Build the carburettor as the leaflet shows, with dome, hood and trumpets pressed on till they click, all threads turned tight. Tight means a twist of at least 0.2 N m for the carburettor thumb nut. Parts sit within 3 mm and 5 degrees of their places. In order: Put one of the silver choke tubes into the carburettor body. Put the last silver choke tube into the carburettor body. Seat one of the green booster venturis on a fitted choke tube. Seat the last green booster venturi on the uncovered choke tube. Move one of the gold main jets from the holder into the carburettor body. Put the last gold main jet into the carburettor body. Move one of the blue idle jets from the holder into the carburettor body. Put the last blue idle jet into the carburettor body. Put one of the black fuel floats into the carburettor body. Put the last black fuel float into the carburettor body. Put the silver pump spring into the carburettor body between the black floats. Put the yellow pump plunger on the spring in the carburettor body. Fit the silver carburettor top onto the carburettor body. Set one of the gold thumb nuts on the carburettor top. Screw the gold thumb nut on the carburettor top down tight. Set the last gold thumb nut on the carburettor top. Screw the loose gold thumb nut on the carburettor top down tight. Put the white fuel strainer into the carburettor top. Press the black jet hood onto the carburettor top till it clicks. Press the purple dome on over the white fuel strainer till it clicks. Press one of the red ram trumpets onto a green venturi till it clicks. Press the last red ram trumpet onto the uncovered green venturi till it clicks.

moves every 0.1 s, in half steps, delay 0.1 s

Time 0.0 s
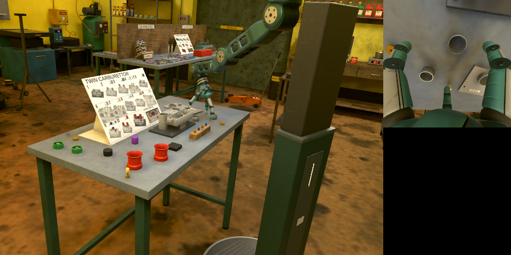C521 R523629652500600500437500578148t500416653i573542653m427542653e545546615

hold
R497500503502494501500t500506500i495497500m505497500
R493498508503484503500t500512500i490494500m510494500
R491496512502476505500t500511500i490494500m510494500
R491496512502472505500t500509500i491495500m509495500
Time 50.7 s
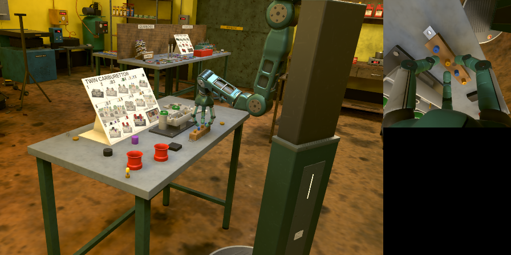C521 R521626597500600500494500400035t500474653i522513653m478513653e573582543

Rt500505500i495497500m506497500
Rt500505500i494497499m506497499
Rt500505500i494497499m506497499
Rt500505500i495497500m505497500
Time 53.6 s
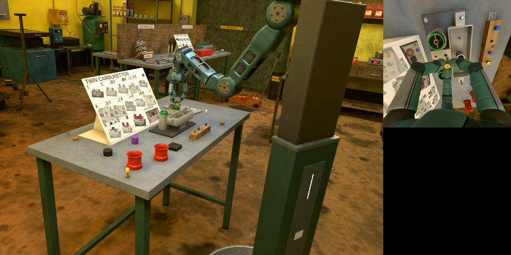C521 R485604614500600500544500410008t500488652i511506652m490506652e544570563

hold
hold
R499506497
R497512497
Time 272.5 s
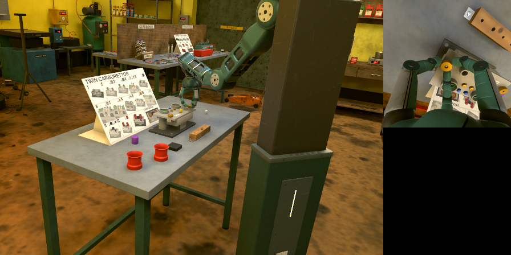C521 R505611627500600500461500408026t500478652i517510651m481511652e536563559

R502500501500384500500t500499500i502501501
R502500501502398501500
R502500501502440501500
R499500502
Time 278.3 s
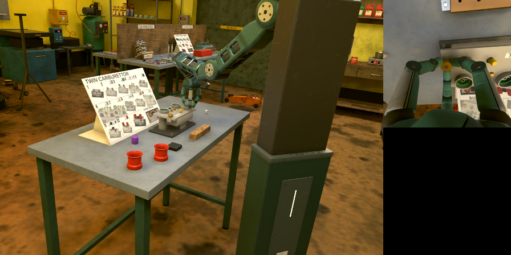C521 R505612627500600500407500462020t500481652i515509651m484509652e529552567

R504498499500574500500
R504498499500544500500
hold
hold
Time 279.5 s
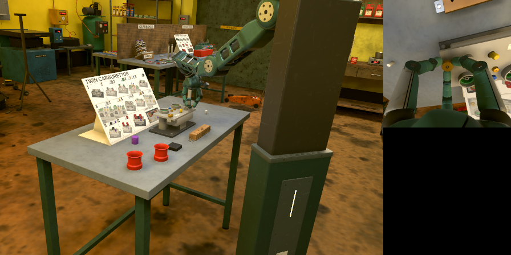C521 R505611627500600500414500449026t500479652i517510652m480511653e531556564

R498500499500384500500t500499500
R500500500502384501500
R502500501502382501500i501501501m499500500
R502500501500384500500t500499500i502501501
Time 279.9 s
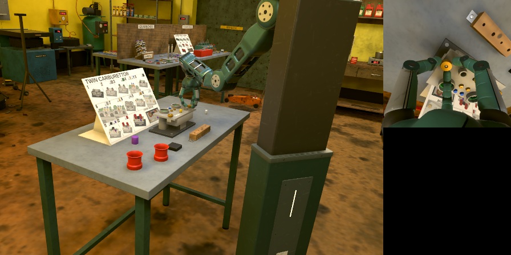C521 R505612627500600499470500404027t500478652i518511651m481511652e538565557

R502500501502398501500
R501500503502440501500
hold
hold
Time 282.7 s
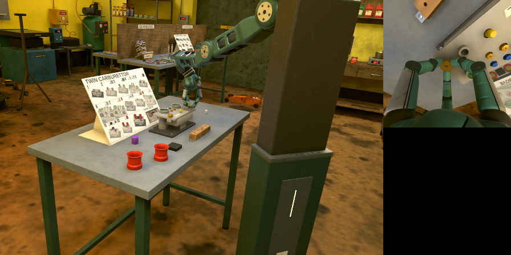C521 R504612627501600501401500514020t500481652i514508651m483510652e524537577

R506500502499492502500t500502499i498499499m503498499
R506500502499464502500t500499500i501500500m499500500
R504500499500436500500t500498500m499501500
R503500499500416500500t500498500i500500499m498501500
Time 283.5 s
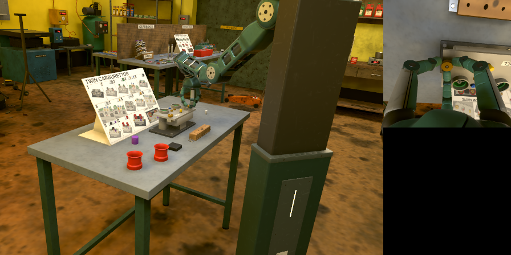C521 R505612627500600500427500432026t500478652i517510651m481511652e531556564

R503500499500384500500t500499500i502501501
R502500501500384500500i503502501m499500500
R502500501500386500500
R500500500502398501500i502501501
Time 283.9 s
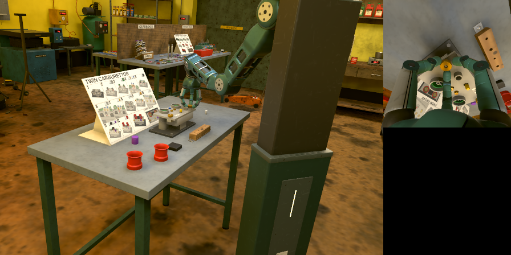C521 R505612627500600500512500401028t500477652i519511652m480511652e542568555

R500500500502440501500t500499500
R501500503500478500500
hold
R500500500
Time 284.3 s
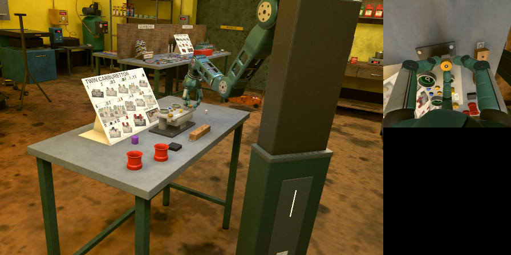C521 R505611627500600500538500408030t500476652i520512653m480512652e545569555

hold
hold
R501500498
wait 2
R500500500500502500500i499499500m501500500
Rt500504500i496497500m504498500
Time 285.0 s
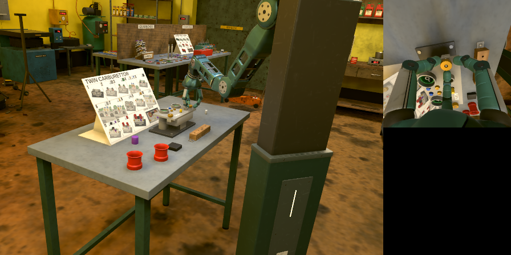C521 R505611627500600500538500407030t500476652i520512653m480511652e545569555

R500500500500502500500
R500500500500510500500t500504500i495497500m504498500
R501500498500548500500t500501500i498499499m502499499
R501500498500588500500t500504498i494497497m506496497
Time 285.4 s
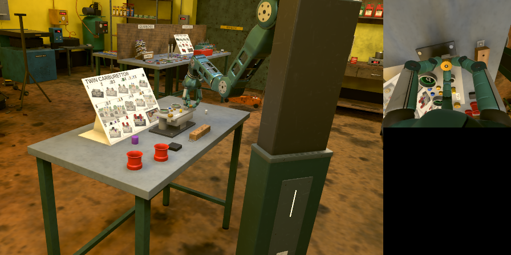C521 R505611627500600500531500405023t500479653i516509653m483510653e544569555

R498500499500610500500t500508496i491495495m510494495
R497500501500616500500t500510496i491495495m510494495
R500500500500616500500t500510496i491494495m511493494
R500498500501616498500
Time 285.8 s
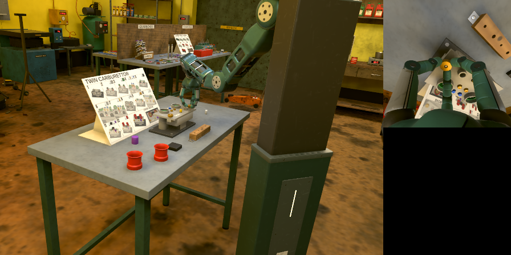C521 R505612626500600500455500410020t500480652i514508651m484509652e537564558

R502498501501616498500t500510496i490494495m512493494
R502498501500612500500
R502498501500600500500
R502498501500588500500
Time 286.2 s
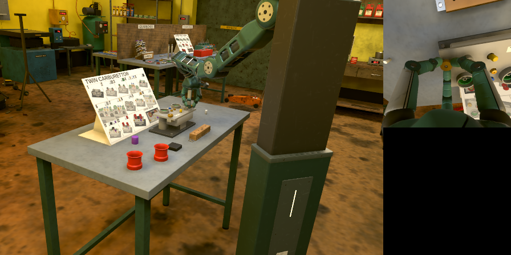C521 R504612627500600500404500471020t500480652i514508651m484509652e529552567

R504498499500574500500
R504498499500546500500
hold
hold
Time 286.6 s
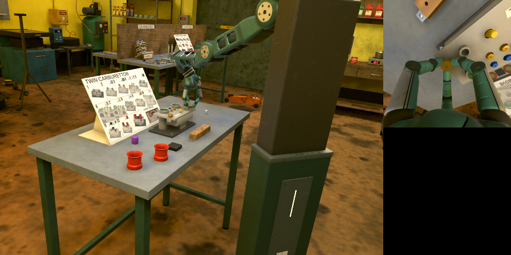C521 R504612627501600501401501513020t500481652i515508652m484509652e524537576

Rt500508496m511492493
Rt500504498i495497497m506496497
R504500499499492502500t500499500i501500500m501500500
R503500499499466502500m499500500
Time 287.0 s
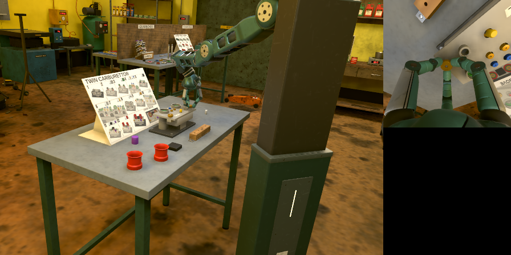C521 R505612627501600501401501512022t500480652i516509652m483510652e524537576

R503500499499438502500t500498500i501501500m499501500
R503500499500418500500t500498500i501501500m498501500
R501502498500404500500
R499502497500392500500m500500499
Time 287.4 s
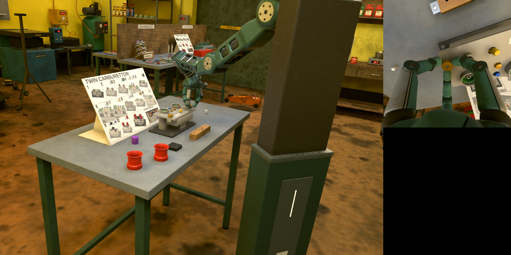C521 R505611627500600500405500468026t500478652i517510652m481511653e527548570

R498502499500386500500
R500500500500384500500
R503500499500384500500i502501500m499501500
R503500499500384500500t500499500
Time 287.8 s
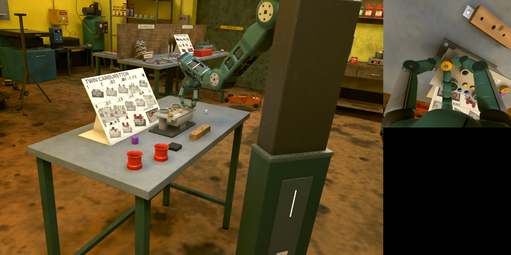C521 R505612627500600500459500409026t500478652i517510652m481511652e535562559

R502500501500384500500i502501500
R502500501502394501500
R502500501502434501500
hold
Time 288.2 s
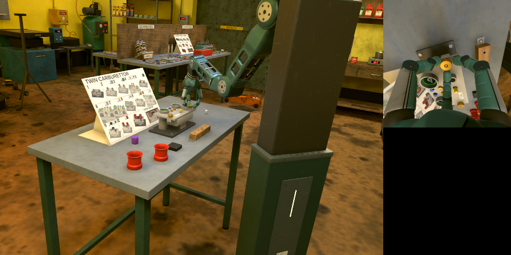C521 R505612627500600500534500406029t500477652i519511652m480512652e544568555

R500500500
Ri501500500
Rt500502500i498499500m502499500
Rt500504500i496498500m503498500
R500500500500502500500
Rt500499500i496498500m504498500
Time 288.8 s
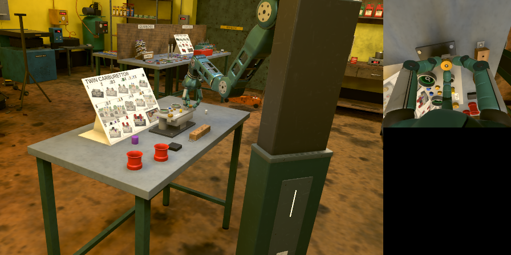C521 R505612627500600500538500407026t500478652i518511652m481511652e545569555

R501502498500514500500t500498500m504498500
R501502498500552500500t500504499i496498498m503498498
R501502498500592500500t500507498i493496496m506496496
R500500500500612500500t500508497i493496496m507496496
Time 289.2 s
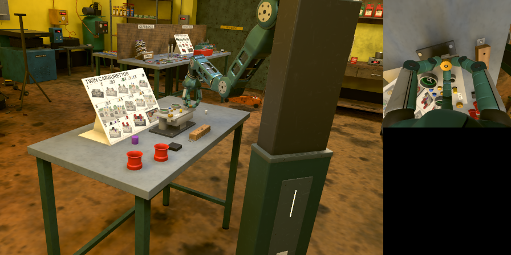C521 R505612626500600500514500401022t500478652i515509652m484509652e542568555

R499500502500616500500t500509497i493496496m508495496
R499498502500616500500t500509496i492495495m509495495
R500498500500614500500t500510496i490494495m511494495
R500498500500614500500t500511495i489494494m512493494
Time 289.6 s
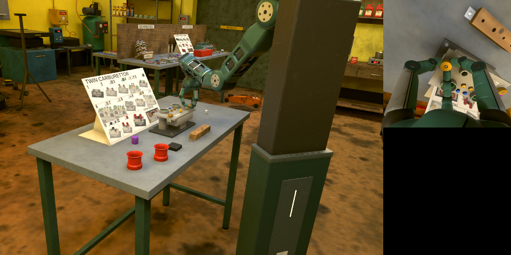C521 R505612626500600500436500423021t500480652i514508651m484509651e533559562

R502498501501612498500
R502498501501600498500
R502498501500588500500
R504498501499572502500
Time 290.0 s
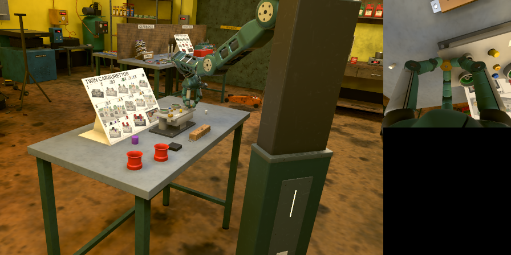C521 R504612627501600501401501488020t500480652i514508651m484509652e526544573

R504498499499542502500
hold
hold
Rt500509496i489495495
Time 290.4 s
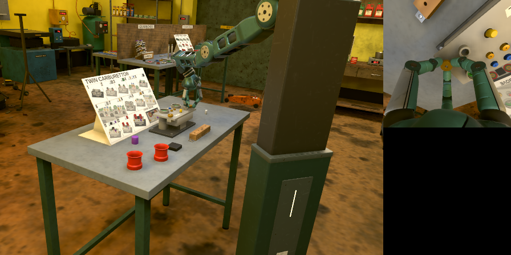C521 R504612627500600501401500514020t500481652i515508651m484509652e524537576

R504498499500492500500t500504499i495498498m505497498
R503500499498466499500t500499500i501500500m500500499
R503500499498438499500m499500500
R503500499500418500500t500498500i501501500m499501500
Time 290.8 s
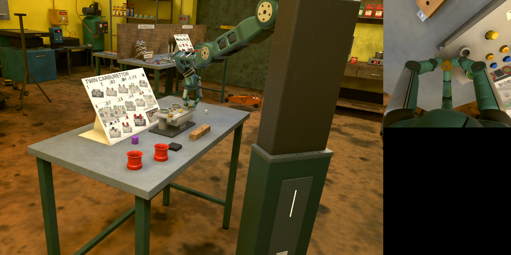C521 R505612627501600500400501505022t500480652i515509652m483510652e525540575

R503500499502402501500t500498500
R501502498500390500500t500499500
R501502498500386500500i500500499
R501500498500384500500m500500499
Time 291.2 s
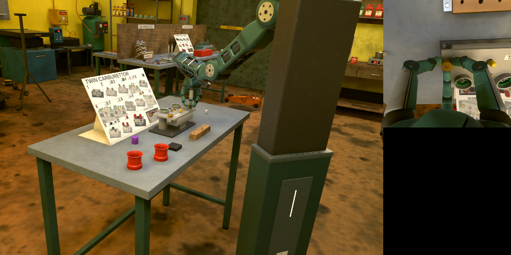C521 R505612627500600500426500433025t500478652i517510652m481511652e533559561

R503500499500384500500
R502500501500384500500i502501500
R502500501500384500500
R500500500502394501500
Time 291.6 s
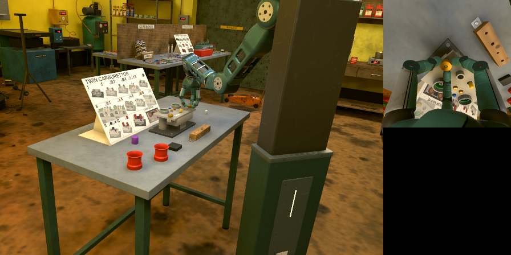C521 R505612626500600500500500400026t500478652i518510651m481511651e542568555

R499500502502436501500
hold
hold
R501500498500500500500t500499500i502501501m498501501
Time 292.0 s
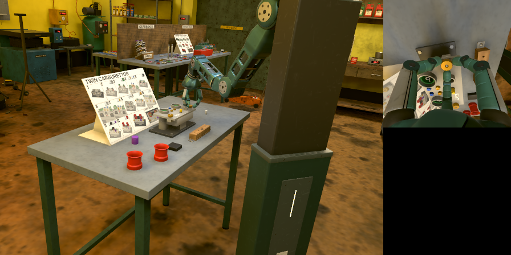C521 R505612627500600501538501407027t500478652i518511651m481511651e545569555

Rt500504500i498499501m502499501
R503500499500502500500t500504501
Rt500499500i497498500m503498500
R501502498498510499500t500498500i496498500m504498500
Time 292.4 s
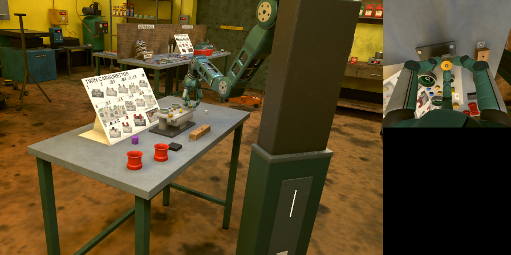C521 R505612627500600501537501407025t500479653i518510652m482510652e545569555

R501502498498548499500t500505498i496497498m504498498
R500500500500590500500t500511496i491495495m508495495
R500500500500610500500t500514494i489493493m512493493
R499498502500614500500t500513495i490494495
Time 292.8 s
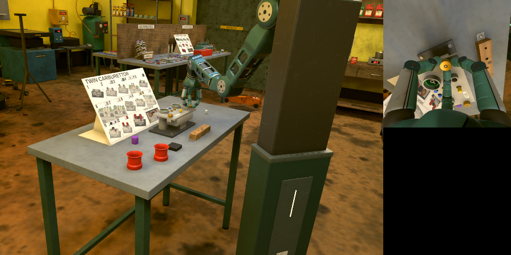C521 R505612626500600500495500400020t500479652i514508651m484509652e540566556

R499498502500616500500i491495495
R499498502503616499500
R501498503501616498500
R502498501500612500500
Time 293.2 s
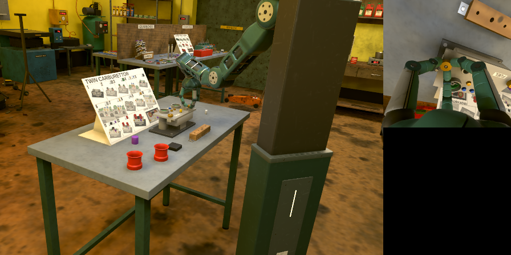C521 R505612626500600500430500428020t500480652i514508651m484509651e533559562

R504498501500600500500
R504498501500586500500
R504498501500574500500
R504498499499548502500
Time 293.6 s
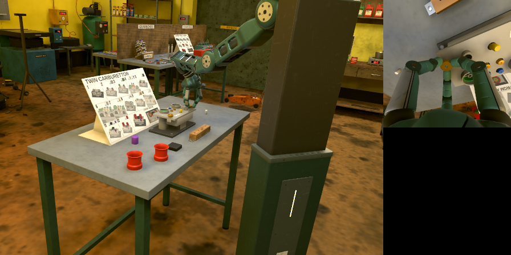C521 R504612627501600501400501492020t500480652i514508651m484509652e526544572

hold
hold
hold
Rt500505498i495497498m506496497
R503498499500492500500t500499500i499500500m501500500
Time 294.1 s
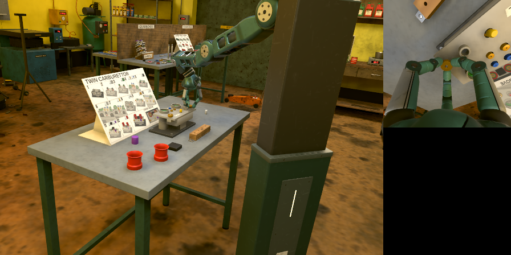C521 R504612627500600501401500514020t500481652i515509651m484509652e524537577

R503500499500466500500i501500500m499500500
R503500499499438502500t500498500i501500500m499501500
R503500499499418502500t500498499i501501499m499501499
R501500498500404500500t500498500
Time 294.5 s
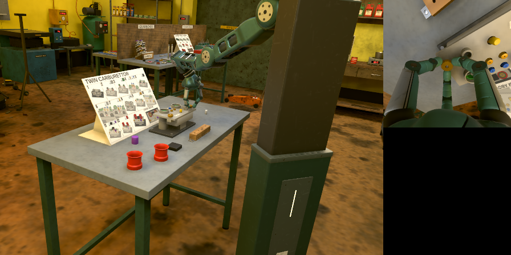C521 R505612627500600500400500492024t500479652i517510652m482511652e526544572

R498502499500392500500
R498502499500384500500
R501500498500382500500
R503500499500384500500t500499500i502501501m499500501
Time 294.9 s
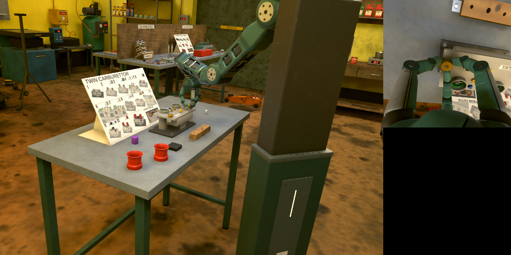C521 R505612627500600500433500426027t500477652i518510651m481511651e533559561

R503500499500384500500
R502500501500384500500i502501501
R502500501502396501500
R501500503502436501500
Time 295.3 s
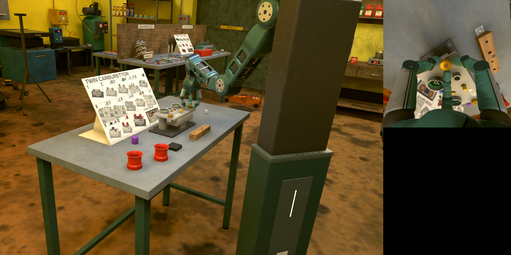C521 R505612626500600499510499401029t500476652i519511652m480511652e542568555

hold
R500500500500496500500m499500500
hold
hold
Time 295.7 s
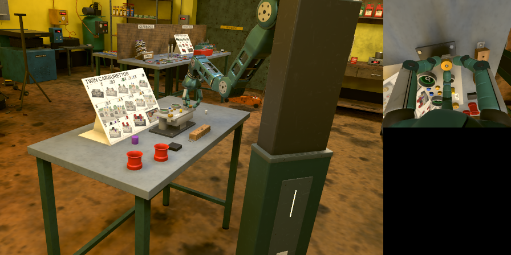C521 R505612627500600501538501408030t500477652i520511652m480512652e545569555

R501502498500502500500t500503500i498499500m503498500
Rt500505500i496498500m504498500
R500500500498502499500m504498500
R500500500498510499500t500499500i496498500m504498500
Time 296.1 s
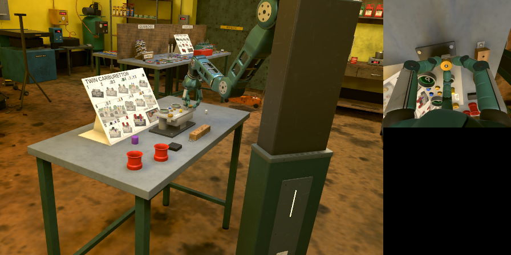C521 R505612627500600501537501407024t500479653i517510652m482510653e545569555

R501500498500548500500t500503498i497499498m503498498
R501500498500590500500t500507497i493496496m508495496
R500500500500610500500t500510496i492495496m509495495
R499500502500616500500t500511496i492495496m510494495
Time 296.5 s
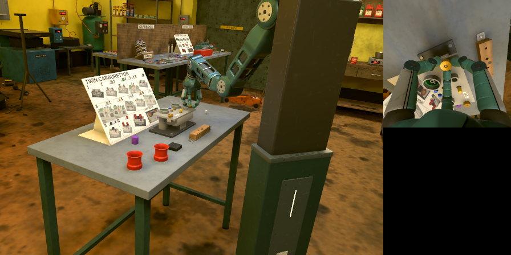C521 R505612626500600500506500400021t500479652i515509651m484509652e542568555

R500498500501616498500t500511496i492495496m511493494
R500498500501616498500t500511495i491494495m512493493
R502498501500616500500m512492493
R502498501500612500500i491494495
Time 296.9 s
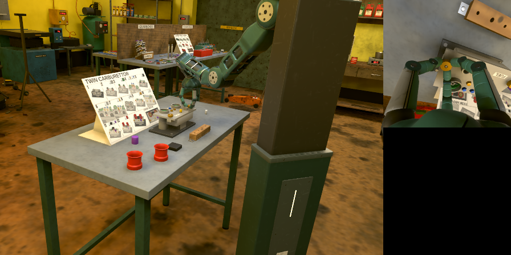C521 R505612626500600500430500428020t500480652i514508651m484509652e533559562

R502498501501600498500i491494495m512492494
R502498501500586500500
R504498499500574500500
R504498499500546500500
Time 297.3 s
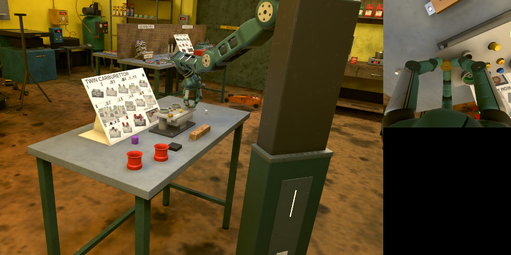C521 R504612627500600501400500499020t500481652i515508651m484509652e525539575

hold
R505498498499504502500i490494495m512492493
hold
Rm512492493
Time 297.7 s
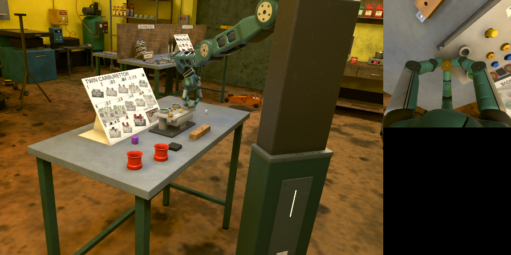C521 R504612627501600501401501514020t500481652i515509651m484509652e524536577

Rt500507497i493495496m509493495
Rt500502499i497498499m503498499
R503498499500492500500t500499500i501500500m499500500
R503500499499466502500t500499500
